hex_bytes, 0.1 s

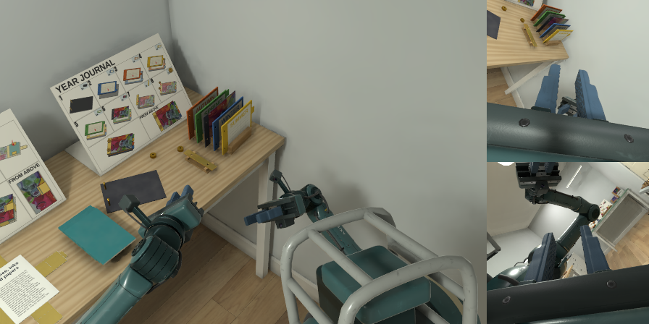R 30 874 739, -68 -35 -64, -67 65 36, 30. L -120 720 670, 10 29 95, 82 -57 8, 20. Base. Camera 1071, 0 68 73, 100 0 0

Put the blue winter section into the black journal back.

8218B087287583686DB997957638E98537B68F0D0D800800800
